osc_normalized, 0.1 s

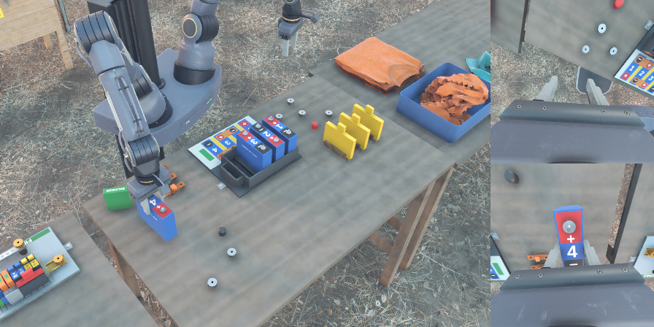R 334 -476 130, 0 -1 -100, -27 -96 1, 40. L 371 329 218, 0 1 -100, 0 -100 -1, 58. Base. Camera 994 -1105 1213, -34 60 -72, 87 49 0

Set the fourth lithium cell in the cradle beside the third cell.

[0.043, 0.139, 0.024, 0.006, -0.001, -0.024, 1.00, 0.000, 0.000, 0.000, 0.000, 0.000, 0.000, -0.05, 0.000, 0.000, 0.000]
